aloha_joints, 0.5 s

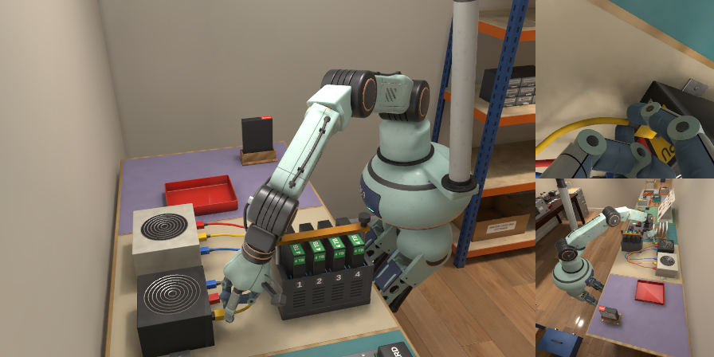R joints -45 58 51 -27 54 61, 536 468 55, 33 -4 -94, 94 -4 33, 19, tips 0 29 102, 10 5 148, -10 6 149. Torso joints 239. Base. Camera 603 1166 757, -18 -85 -49, -98 21 -2
[-0.784, 1.010, 0.898, -0.471, 0.945, 1.060, 0.13, 0.000, 0.029, 0.102, 0.010, 0.005, 0.148, -0.010, 0.006, 0.149, 0.239, 0.000, 0.000, 0.000]

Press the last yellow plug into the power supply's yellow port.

[-0.781, 1.018, 0.872, -0.466, 0.956, 1.049, 0.10, 0.000, 0.029, 0.102, 0.007, 0.004, 0.145, -0.008, 0.004, 0.145, 0.239, 0.000, 0.000, 0.000]
